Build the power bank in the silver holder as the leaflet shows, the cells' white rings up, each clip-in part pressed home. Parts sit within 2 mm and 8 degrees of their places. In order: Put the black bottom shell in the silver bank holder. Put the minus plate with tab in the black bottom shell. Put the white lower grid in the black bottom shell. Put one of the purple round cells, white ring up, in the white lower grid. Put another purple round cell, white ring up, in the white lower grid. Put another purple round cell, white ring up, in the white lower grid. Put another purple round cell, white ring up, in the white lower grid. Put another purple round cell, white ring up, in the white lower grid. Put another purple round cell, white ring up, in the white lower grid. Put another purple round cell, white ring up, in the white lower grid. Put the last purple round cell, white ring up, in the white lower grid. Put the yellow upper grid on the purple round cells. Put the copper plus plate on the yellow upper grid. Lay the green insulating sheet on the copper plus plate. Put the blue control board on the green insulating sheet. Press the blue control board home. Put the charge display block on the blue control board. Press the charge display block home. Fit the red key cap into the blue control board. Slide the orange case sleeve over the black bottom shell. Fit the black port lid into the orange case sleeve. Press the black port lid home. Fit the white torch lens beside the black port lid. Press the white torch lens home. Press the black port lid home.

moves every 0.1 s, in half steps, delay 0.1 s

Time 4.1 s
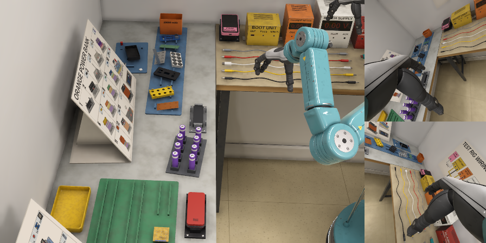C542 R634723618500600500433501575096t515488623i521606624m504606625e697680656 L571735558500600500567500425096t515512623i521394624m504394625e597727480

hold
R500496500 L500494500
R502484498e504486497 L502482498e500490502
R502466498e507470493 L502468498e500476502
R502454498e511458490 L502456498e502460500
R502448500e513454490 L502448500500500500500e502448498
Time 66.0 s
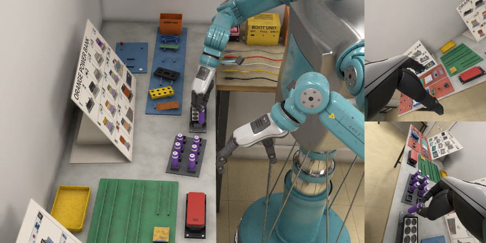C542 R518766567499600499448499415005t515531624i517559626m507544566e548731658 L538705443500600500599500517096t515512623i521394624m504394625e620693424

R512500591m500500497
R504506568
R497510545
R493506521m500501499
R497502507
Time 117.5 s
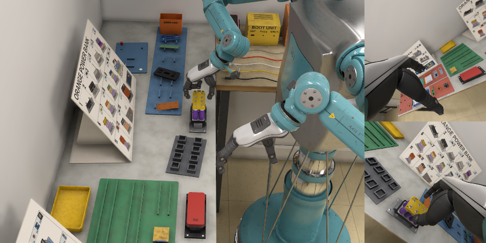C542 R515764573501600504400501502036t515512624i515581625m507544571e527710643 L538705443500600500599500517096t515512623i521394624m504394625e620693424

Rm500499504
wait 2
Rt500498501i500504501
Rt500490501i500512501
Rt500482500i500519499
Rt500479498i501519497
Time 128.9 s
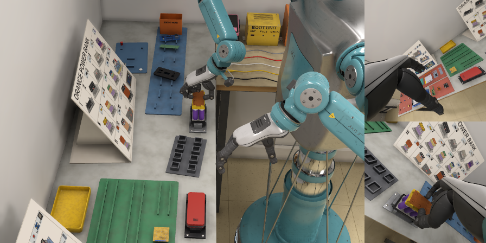C542 R515772577504600507401503513019t517523607i517569608m506544565e520688632 L538705443500600500599500517096t515512623i521394624m504394625e620693424

hold
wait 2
Rt499501499i500497499
Ri500499500
Rt500499500i500501500
Rt500498500
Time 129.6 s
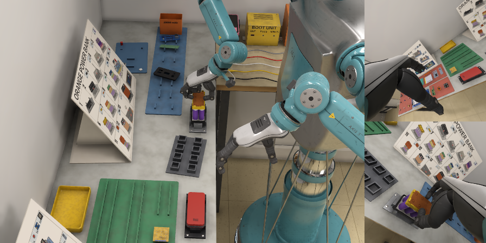C542 R515773577503600507401502513019t517523607i517569608m506544565e520688632 L538705443500600500599500517096t515512623i521394624m504394625e620693424

Rt500497500i500502500
Rt500497500i500503500
Rt499496500i499507500m500500501
Rt500497500m500499505
Rt500499500m500500506
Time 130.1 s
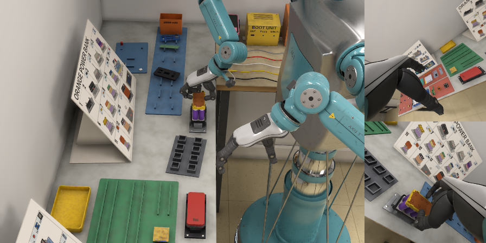C542 R515773577503600507401503513026t516518607i517574608m506544566e520689632 L538705443500600500599500517096t515512623i521394624m504394625e620693424

Ri500501500m500500506
R500498500m500500504
R500486500m500500503
R500474502t499498500i499502500
R499466508500504500500t499492508i499508508
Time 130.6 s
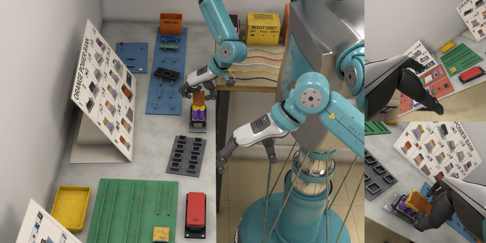C542 R515771577503600507401503513027t516518607i516576608m506544573e520687633 L538705443500600500599500517096t515512623i521394624m504394625e620693424

R495464517500508500500t499489514i499513517
R488476542500520500500t499487516i499512516e509480535
R480490568498530498500t501492510i500507509e516482554
R478498582497536496500t502496504
R477502585498538498500t500498501
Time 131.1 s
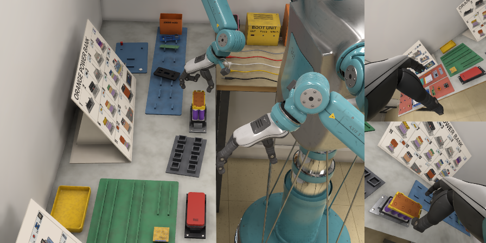C542 R512765588505600505404504529049t516503624i515591625m506544574e524682644 L538705443500600500599500517096t515512623i521394624m504394625e620693424

R477508585498540498500
R477514585498538498500
R477516585498538498500e531504554
R479514584498538498500e535514553
R479514584498538498500e539522555
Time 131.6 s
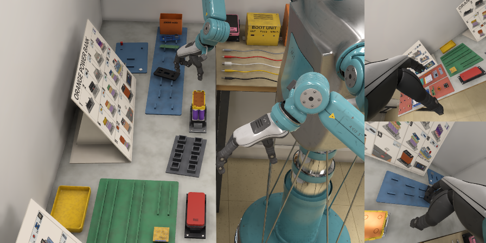C542 R506768610508600500421507561051t515502624i515591626m506544574e532685661 L538705443500600500599500517096t515512623i521394624m504394625e620693424

R479514584498538500500
R477514585498540500500
R477514585498540500500
R477514585498538500500
R479514584498538500500
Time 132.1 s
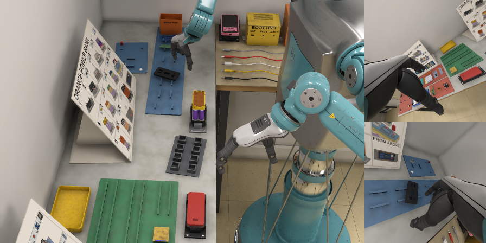C542 R500771633508600494448509585051t515502624i515591626m506544574e542689672 L538705443500600500599500517096t515512623i521394624m504394625e620693424

R479516584496538501500e521504519
R478516582496538501500e519498517
R478516582498538502500
R479518584498538502500
R479520584498538502500
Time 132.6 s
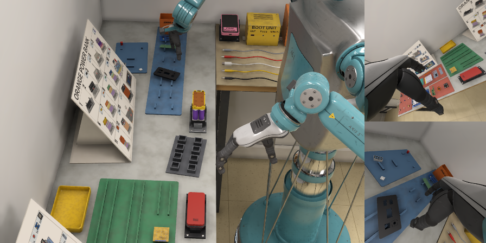C542 R494776655504599489480512597051t515502624i515591626m506544574e547690676 L538705443500600500599500517096t515512623i521394624m504394625e620693424

R478520582498538502500
R480522580498536502500
R481522574498534502500
R485516557498526502500
R489510536500516502500e491502491
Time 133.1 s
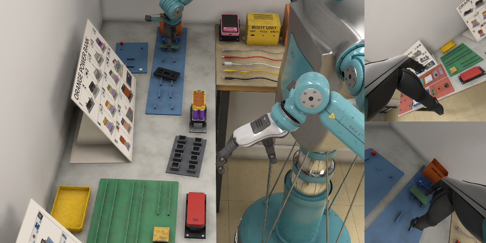C542 R489781676499599486513514598051t515502624i515591626m506544574e546694675 L538705443500600500599500517096t515512623i521394624m504394625e620693424

R495504517
R499500504500502500500
hold
R500500500
R500504500
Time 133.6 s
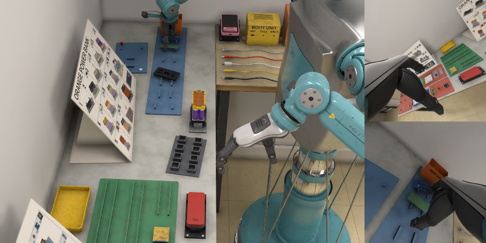C542 R488782679498599486518514597051t515502624i515591626m506544574e545693675 L538705443500600500599500517096t515512623i521394624m504394625e620693424

R499516504
R499526506
R499528504
R500522502
R500514500
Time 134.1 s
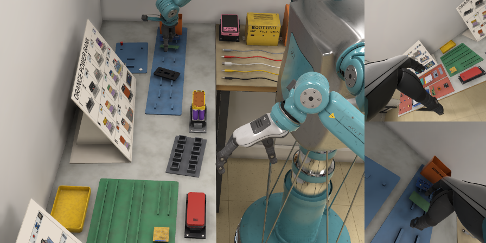C542 R487787680498599486518514597051t515502624i515591626m506544574e544696673 L538705443500600500599500517096t515512623i521394624m504394625e620693424

R500508498
R499504496
R499502494
R499502492
R498502488
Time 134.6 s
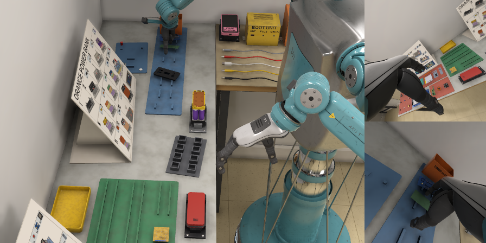C542 R487789679498599486518514597052t515502624i515593625m506544574e543697672 L538705443500600500599500517096t515512623i521394624m504394625e620693424

R498502486
R498502486
R498500488i501497500
R498500490
R499498492
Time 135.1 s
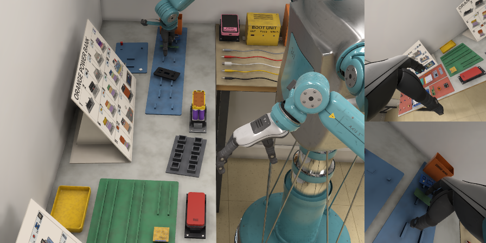C542 R487789676498599486518514597051t515502624i515592625m506544574e542697671 L538705443500600500599500517096t515512623i521394624m504394625e620693424

R499492494i500498500
R500486498i499500500
R500482502t500502500i499497497
R501478504t500505495i500492487
R501478506502502500500t500511488i501488483
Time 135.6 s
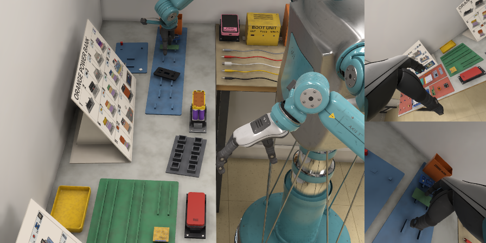C542 R487786675498599486518514597048t515503624i515588624m506544574e543695673 L538705443500600500599500517096t515512623i521394624m504394625e620693424

R501488506504506497500t501512483i501492486
R501500508507512495500t500505490
R502508512513520492500t500503493
R502508514515526490500t499503500i500497499
R504508512513522490500t500501498i500500499
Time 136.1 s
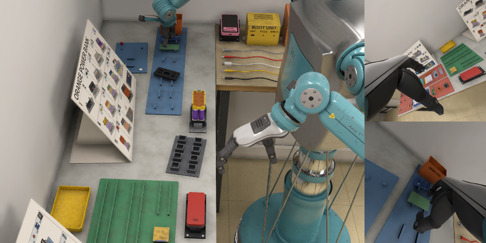C542 R487784678501600493529507595031t516515609i516578608m506544574e539697668 L538705443500600500599500517096t515512623i521394624m504394625e620693424

R503506508509514493500t500501498i500501500
R501502504503506495500
R500500502t500500499
hold
hold
